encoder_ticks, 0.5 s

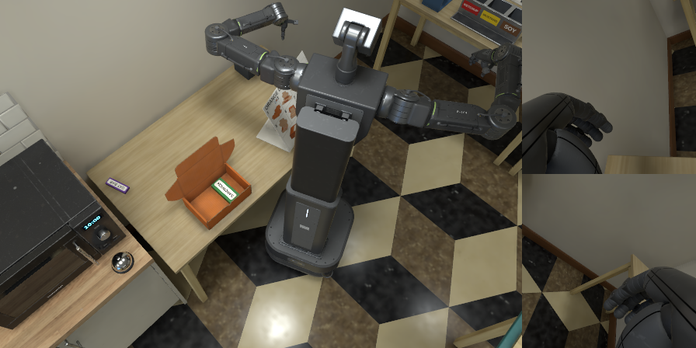R joints 62 83 -55 91 103 -62 -46, 508 -458 1156, 14 -14 -98, 71 71 0, 56, tips 13 5 105, 18 74 106, 3 74 105, -10 74 102, -23 76 91. L joints 86 83 -94 118 56 -59 60, 490 368 1095, 1 -5 -100, -97 -24 0, 67, tips 13 0 104, 18 -79 105, 3 -79 105, -10 -79 102, -23 -79 90. Torso joints 851. Base. Camera -912 -124 2437, 44 20 -87, 38 -93 -2
2750,2997,1423,3082,3225,1346,1527,56,13,5,105,18,74,106,3,74,105,-10,74,102,-23,76,91,3030,2991,982,3391,2690,1372,2734,67,13,0,104,18,-79,105,3,-79,105,-10,-79,102,-23,-79,90,851,0,0,2048

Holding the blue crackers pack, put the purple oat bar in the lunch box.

2750,2998,1423,3082,3225,1347,1526,57,13,5,105,18,74,106,3,75,105,-10,74,102,-23,76,92,2900,2830,885,3210,2473,1322,3201,67,13,0,104,18,-79,105,3,-79,105,-10,-79,102,-24,-81,90,852,0,0,2048
